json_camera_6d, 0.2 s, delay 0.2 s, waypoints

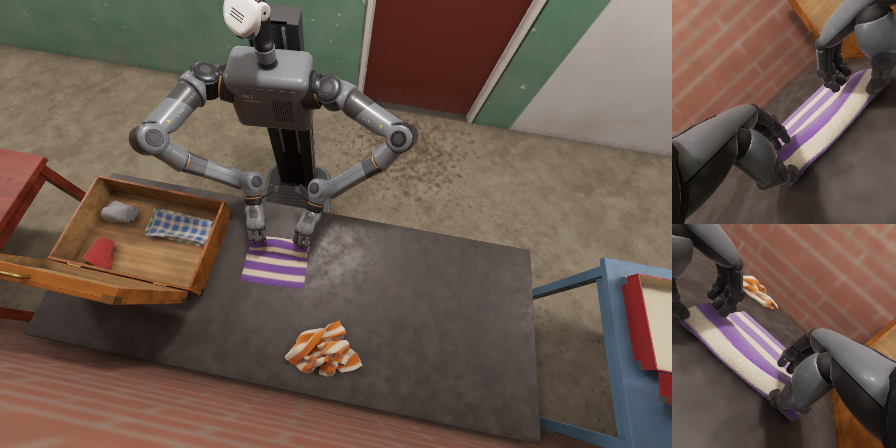R -292 45 1259, 0 65 76, 7 75 -65, 36, tips 17 20 124, 26 73 125, 6 73 125, -15 73 121. L -136 59 1257, -13 64 76, 34 -69 64, 34, tips 17 -22 123, 26 -72 124, 6 -72 125, -15 -73 121. Base. Camera 1999, 3 -39 -92
{"right": {"position": [-0.292, 0.045, 1.259], "rotation": [0.997, -0.054, 0.048, 0.073, 0.755, -0.652], "gripper": 0.036, "thumb": [0.017, 0.020, 0.124], "index": [0.026, 0.073, 0.125], "middle": [0.006, 0.073, 0.125], "ring": [-0.015, 0.073, 0.121]}, "left": {"position": [-0.136, 0.059, 1.257], "rotation": [-0.931, -0.342, 0.125, 0.339, -0.689, 0.641], "gripper": 0.034, "thumb": [0.017, -0.022, 0.123], "index": [0.026, -0.072, 0.124], "middle": [0.006, -0.072, 0.125], "ring": [-0.015, -0.073, 0.121]}, "base": [0.000, 0.000, 0.000]}

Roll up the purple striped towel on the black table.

{"right": {"position": [-0.292, 0.046, 1.266], "rotation": [0.997, -0.057, 0.044, 0.071, 0.729, -0.681], "gripper": 0.037, "thumb": [0.017, 0.020, 0.124], "index": [0.026, 0.073, 0.125], "middle": [0.006, 0.073, 0.125], "ring": [-0.015, 0.073, 0.121]}, "left": {"position": [-0.136, 0.059, 1.264], "rotation": [-0.931, -0.344, 0.119, 0.330, -0.662, 0.673], "gripper": 0.034, "thumb": [0.017, -0.021, 0.123], "index": [0.026, -0.073, 0.124], "middle": [0.006, -0.072, 0.125], "ring": [-0.015, -0.073, 0.121]}, "base": [0.000, 0.000, -0.001]}
